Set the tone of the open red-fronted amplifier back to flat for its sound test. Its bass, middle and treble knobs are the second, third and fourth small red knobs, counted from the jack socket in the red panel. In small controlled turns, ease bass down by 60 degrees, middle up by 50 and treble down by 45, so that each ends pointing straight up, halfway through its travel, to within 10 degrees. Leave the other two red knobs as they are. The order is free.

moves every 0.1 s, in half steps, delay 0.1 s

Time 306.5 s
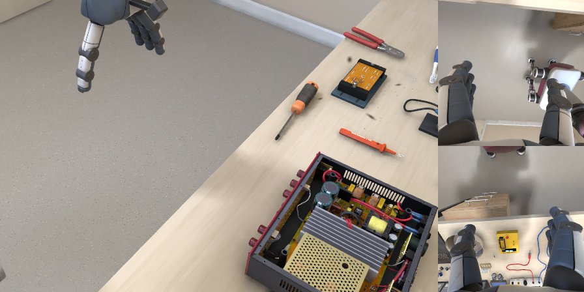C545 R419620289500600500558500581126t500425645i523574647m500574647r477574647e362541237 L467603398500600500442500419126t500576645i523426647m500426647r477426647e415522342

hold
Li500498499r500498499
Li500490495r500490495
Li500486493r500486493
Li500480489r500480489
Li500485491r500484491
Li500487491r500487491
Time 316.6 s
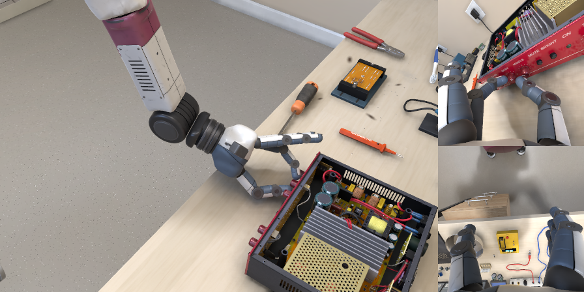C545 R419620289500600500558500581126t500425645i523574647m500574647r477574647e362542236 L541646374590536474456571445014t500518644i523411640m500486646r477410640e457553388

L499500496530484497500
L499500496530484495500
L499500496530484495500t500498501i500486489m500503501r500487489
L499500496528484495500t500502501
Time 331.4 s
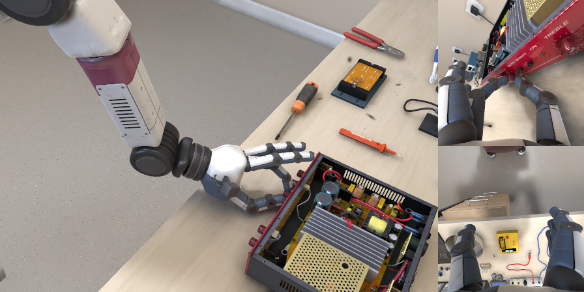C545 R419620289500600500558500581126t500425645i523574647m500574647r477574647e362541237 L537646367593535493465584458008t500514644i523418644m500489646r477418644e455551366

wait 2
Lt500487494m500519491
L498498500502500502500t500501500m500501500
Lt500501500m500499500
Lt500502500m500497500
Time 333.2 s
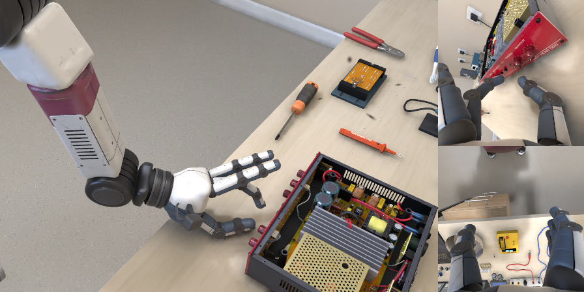C545 R419620289500600500558500581126t500425645i523574647m500574647r477574647e362541237 L522646353594534501468588463023t500521645i523398630m500480646r477402633e447549347

L505500481502498500500
L512500486i500498498
L514500489
L513500492
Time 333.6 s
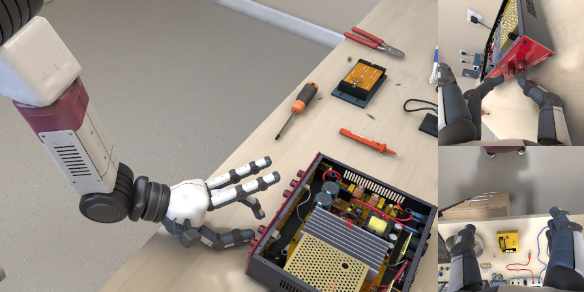C545 R419620289500600500558500581126t500425645i523574647m500574647r477574647e362541237 L523646349594534502469588465023t500521645i523399631m500480646r477398630e446550345

hold
hold
L500500500
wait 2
Lt500494500i500498498m500504501
L502502500
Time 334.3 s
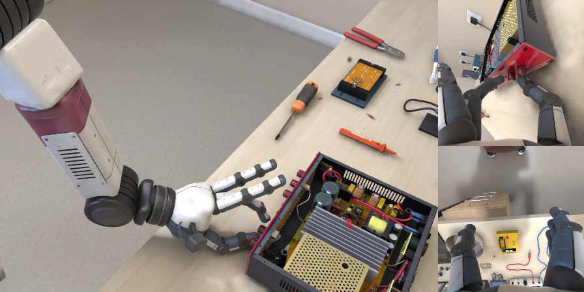C545 R419620289500600500558500581126t500425645i523574647m500574647r477574647e362541237 L524646348594534502469588465023t500521645i523399631m500480646r477398630e446550345

Lm500505500
Lt500494500m500506500
Lt500499500m500506500
Lm500506500
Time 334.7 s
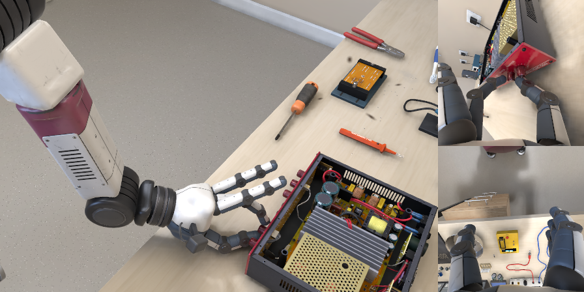C545 R419620289500600500558500581126t500425645i523574647m500574647r477574647e362541237 L524647348594534502469588465013t500516645i523400631m500486647r477398630e446551345

Lt500493497i500498498m500509496
L500500502t500483492i500501501m500522488r500503502
L500500502492506501500t500474487i500504503m500533479r500506505
L498500502483510505500t500473486i500506505m500535477r500506505
L499498504475514507500i500507505r500506505
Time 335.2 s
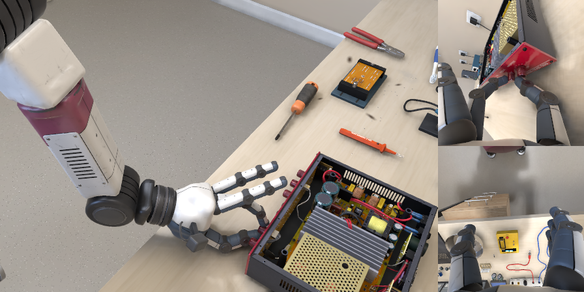C545 R419620289500600500558500581126t500425645i523574647m500574647r477574647e362541237 L525647349594535499467587462008t500515645i523402634m500489646r477402633e448549349

L499498504472516505500i500506505r500506505
L499498504470518505500i500506504m500535478r500507505
L499498504467518506500i500506504r500506504
L499500504466516504500
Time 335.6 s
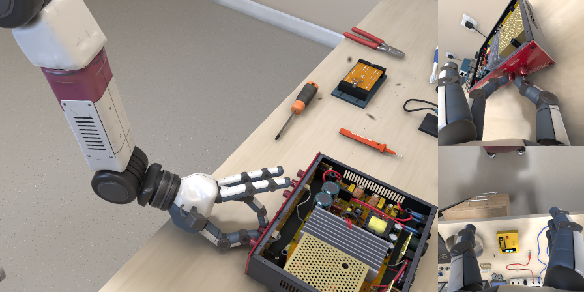C545 R419620289500600500558500581126t500425645i523574647m500574647r477574647e362541237 L525647349591537481459576450008t500514645i523410639m500489646r477409638e453548366

L499500504468514504500i500505503r500504502
L499500504472512503500r500504503
L499500504476510502500t500480491i500502501m500527485r500503502
L498500502484508501500t500493497i500499499m500510496r500499500
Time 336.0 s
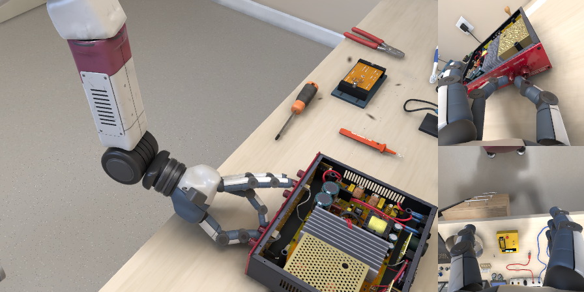C545 R419620289500600500558500581126t500425645i523574647m500574647r477574647e362541237 L525647349588533466452563439008t500514645i523415642m500489646r477413641e456550380

Lt500501500i500498499m500499500r500498498
Lt500502500m500498500
L500498500502500500500t500503500m500497500r500496497
L500498500510496498500r500494496
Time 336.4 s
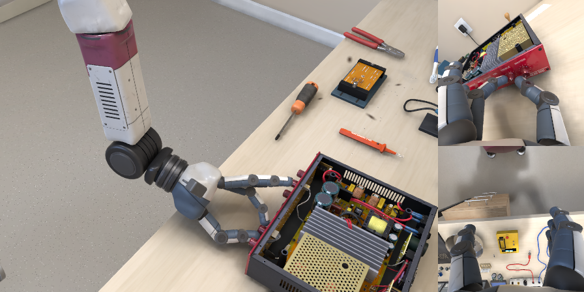C545 R419620289500600500558500581126t500425645i523574647m500574647r477574647e362541237 L524647349587532462450560437013t500517645i523413641m500486647r477415643e457551382

L500498498520492498500r500494496
L497500496528488497500t500501499
L499500496530486497500i500498499m500499500r500494496
L499500496530486497500i500495497m500499500r500492495
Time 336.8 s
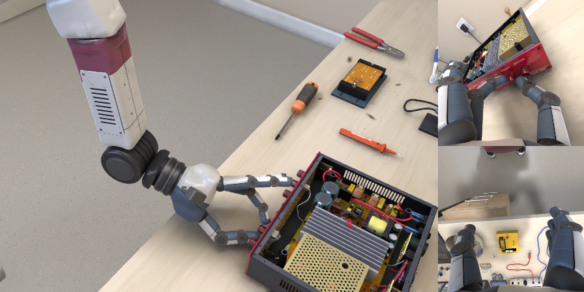C545 R419620289500600500558500581126t500425645i523574647m500574647r477574647e362541237 L524646349589535472455570444016t500518645i523413641m500485646r477413641e454548370

L499498496530484497500i500492494r500495496
L499500496530484495500i500491493m500499500r500491493
L499500496530484495500t500497501i500489491m500504500r500489491
L499502496528484495500m500505500
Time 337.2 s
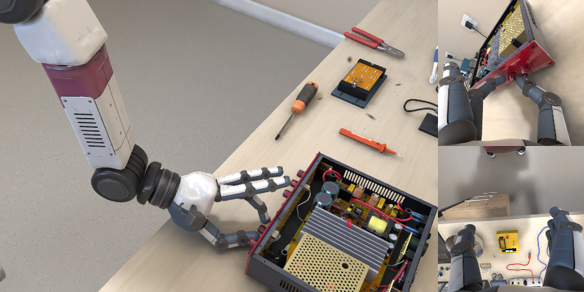C545 R419620289500600500558500581126t500425645i523574647m500574647r477574647e362541237 L524646349593536490463582456017t500519644i523407637m500484646r477405635e450549354

L499498496523486494500t500496500e475514429
L500500498513492496500t500495500m500505500
L500500500506496499500t500495498m500507497
Lt500486494i500502502m500521489r500503502
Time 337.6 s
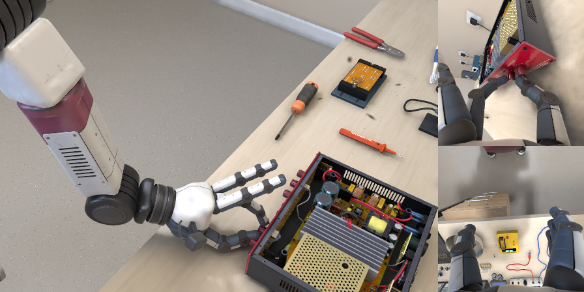C545 R419620289500600500558500581126t500425645i523574647m500574647r477574647e362541237 L524646349594534502469588465011t500516645i523398630m500487647r477397629e446551345

L500500500498500500500t500478488i500505505m500533479r500506505
L500500500490506502500t500475487i500508507m500535477r500506505
L498500502483510505500t500475487i500507506m500535478r500506505
L499498504477514506500i500506505r500506505
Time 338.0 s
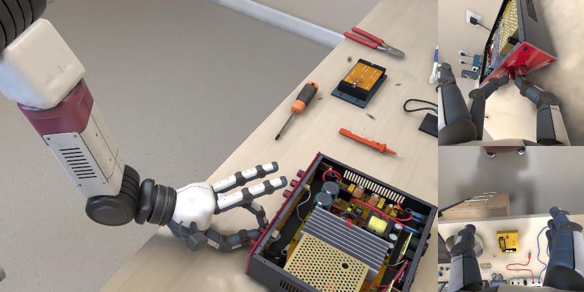C545 R419620289500600500558500581126t500425645i523574647m500574647r477574647e362541237 L525646349594535499467587462008t500515644i523404635m500489646r477403634e448549349

L501498504472516505500i500506504r500507505
L501498504469516506500r500507505
L499500504467516506500
L499500504466516504500i500505503r500505503
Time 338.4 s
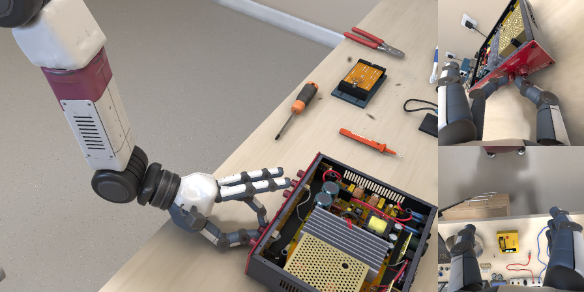C545 R419620289500600500558500581126t500425645i523574647m500574647r477574647e362541237 L525646349591537481459576449008t500515644i523410639m500489646r477410639e453548366

L499500504468516504500
L498500502472514503500i500506503
L498500502476510500500r500502501
L498498502486506501500i500503502r500503501
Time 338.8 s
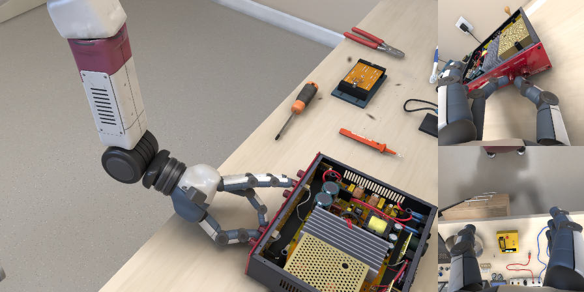C545 R419620289500600500558500581126t500425645i523574647m500574647r477574647e362541237 L525647349588533465452563439008t500514644i523416642m500489646r477414642e456551380

Li500504502
L498498500r500503501
Li500501500r500504502
Li500501500r500505502
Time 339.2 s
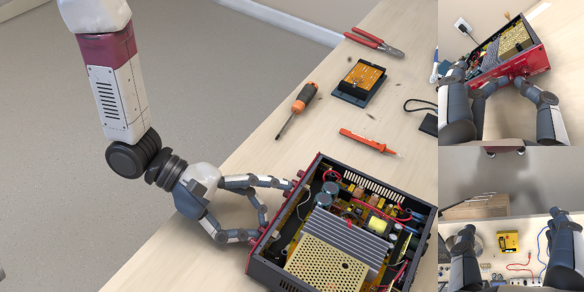C545 R419620289500600500558500581126t500425645i523574647m500574647r477574647e362541237 L525647349587532462450560437008t500514644i523420644m500489646r477419644e456551382

Lt500487495m500519491r500502501
L498498500498500498500t500499500i500500501m500501500r500498499
Lt500502500i500499500m500499500
Lt500503500m500498500
L500500500506498499500m500498499
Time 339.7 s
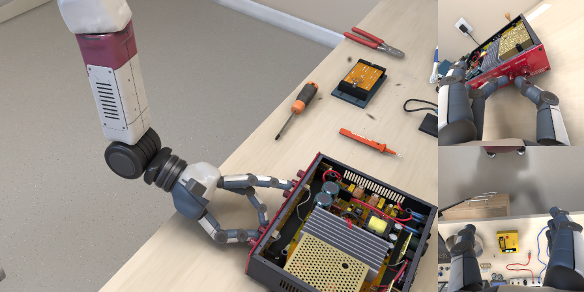C545 R419620289500600500558500581126t500425645i523574647m500574647r477574647e362541237 L524646349587532462451559436012t500517645i523419644m500487647r477419644e457551382

L500500498518494499500
L499500496528490497500t500490497i500480487m500513495r500481488
L499500496530488497500t500481492i500485491m500527487r500486492
L500500498524488498500t500474487i500494496m500536479r500496497
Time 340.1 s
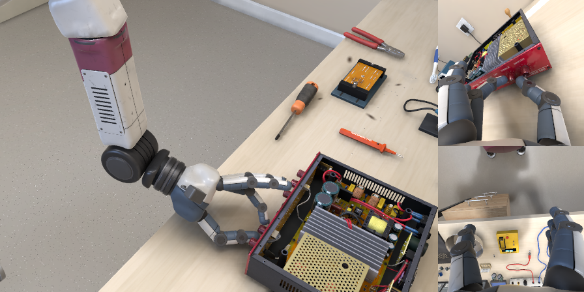C545 R419620289500600500558500581126t500425645i523574647m500574647r477574647e362541237 L524646349589534471455569443010t500516644i523411640m500488645r477410639e455549372

Li500502502r500503502
Li500504503r500505503
Lt500477488i500506504r500507504
L500500500494502501500i500504503
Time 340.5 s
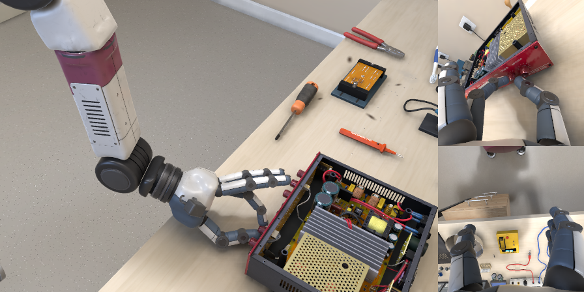C545 R419620289500600500558500581126t500425645i523574647m500574647r477574647e362541237 L524646349591536477458573447008t500515644i523409638m500489645r477410639e454548368

L500500502484508503500i500502501r500507504
L501500504476512502500i500501500r500506503
L501502504474512503500i500500499r500506503
L500500502480508502500
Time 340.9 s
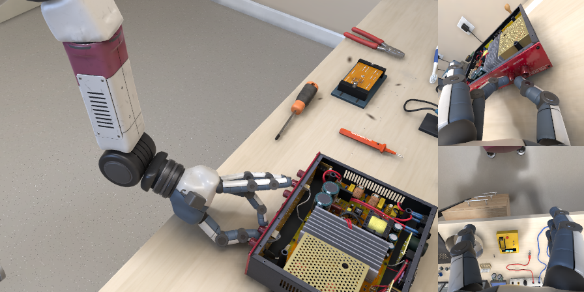C545 R419620289500600500558500581126t500425645i523574647m500574647r477574647e362541237 L524646349588534468453566441008t500515644i523415643m500489645r477418643e456550378

hold
L500500500496502501500
hold
hold
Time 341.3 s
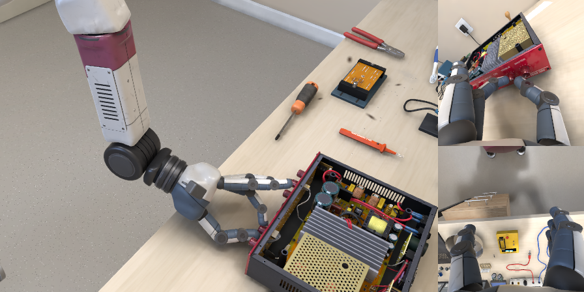C545 R419620289500600500558500581126t500425645i523574647m500574647r477574647e362541237 L524646349587532463451561438008t500515644i523416643m500489645r477421645e456551382

Lt500482492i500496498m500527486r500501500
Lt500494498i500499499m500510496
Lt500501500i500501500m500499500r500499500
Lt500502500i500501501m500498500r500499500
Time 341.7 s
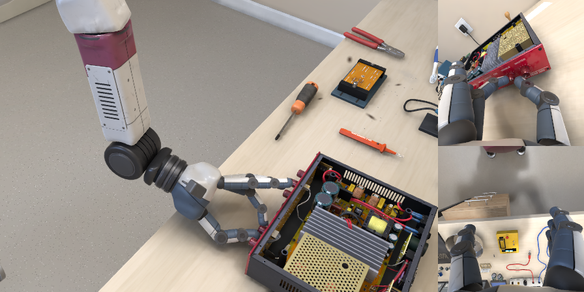C545 R419620289500600500558500581126t500425645i523574647m500574647r477574647e362541237 L524646349587532463451561438009t500515644i523415643m500489645r477422645e456551382

L494502503i500503502
L487500508e499500494
L480498514i500497499m500499500r500496498e496492499
L474496515502498500500t500503500i500493495m500495500r500492496e495490507
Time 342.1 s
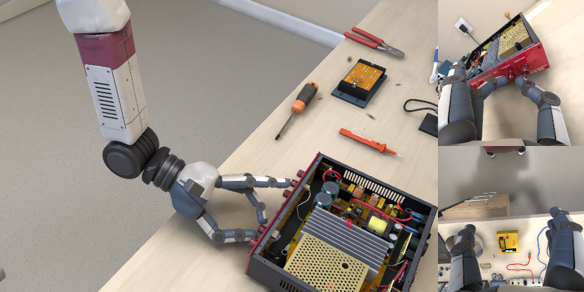C545 R419620289500600500558500581126t500425645i523574647m500574647r477574647e362541237 L523647351587532463451561438013t500517644i523418644m500487645r477421645e456550381

L467494522t500513501i500492495m500486501r500486492e494488511
L462492525504498501500t500516501i500488491m500483501r500484490
L460486526504498501500i500490493r500486490
L458482526504496501500i500487490
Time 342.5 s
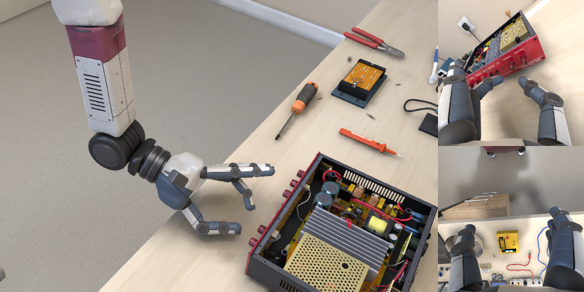C545 R419620289500600500558500581126t500425645i523574647m500574647r477574647e362541237 L516645355587533465451562439036t500527645i523410639m500474646r477406636e454546384

L464486523504496501500r500494495
L469488520504498501500i500493494
L475490517504498501500i500496496
L480492514
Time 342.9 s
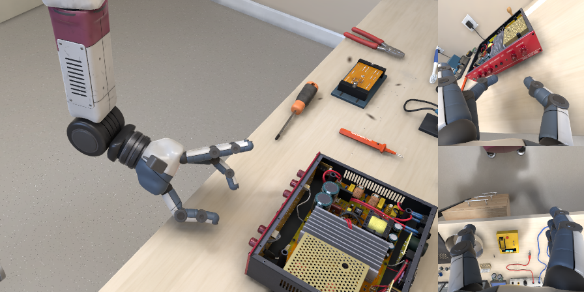C545 R419620289500600500558500581126t500425645i523574647m500574647r477574647e362541237 L508642360588535468452564439046t500533645i523400631m500469647r477399630e451542385

L487496506i500498498r500499499
L494498503
hold
hold
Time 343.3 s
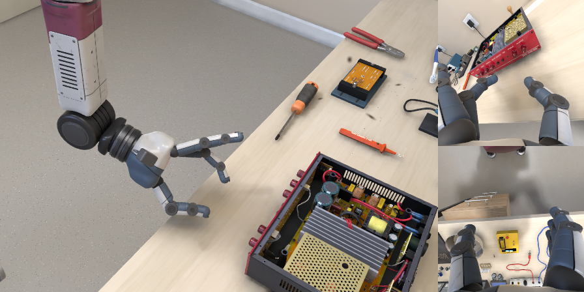C545 R419620289500600500558500581126t500425645i523574647m500574647r477574647e362541237 L506641362588536468452564440046t500533645i523398629m500469647r477398630e451541385

hold
Lr500498498
hold
hold
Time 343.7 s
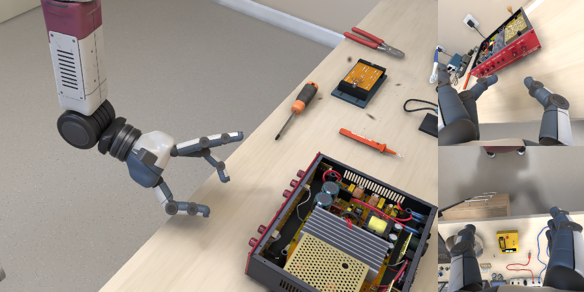C545 R419620289500600500558500581126t500425645i523574647m500574647r477574647e362541237 L506641362588536468452564440046t500533645i523398629m500469647r477399630e451541385

hold
hold
hold
hold
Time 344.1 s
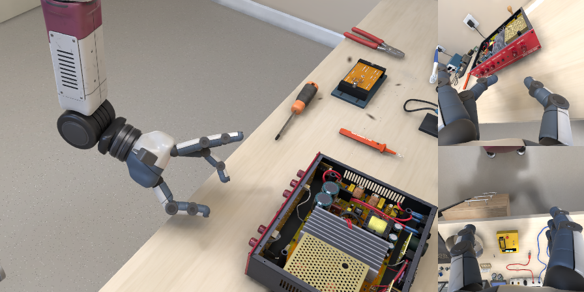C545 R419620289500600500558500581126t500425645i523574647m500574647r477574647e362541237 L506641362588536468452564440046t500533645i523398629m500469647r477399631e451541385

done
